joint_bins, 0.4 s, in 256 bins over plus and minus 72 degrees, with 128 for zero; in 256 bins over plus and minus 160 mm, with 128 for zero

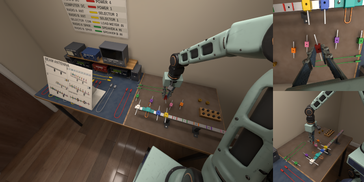R joints -8 29 27 110 -18 45 19, 430 229 121, 1 0 -100, -45 90 -1, 19. Torso joints 346. Head 33 52. Camera -17 176 676, 52 34 -78, 55 -84 0

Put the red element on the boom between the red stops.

140 105 131 148 142 127 123 20 128 128 128
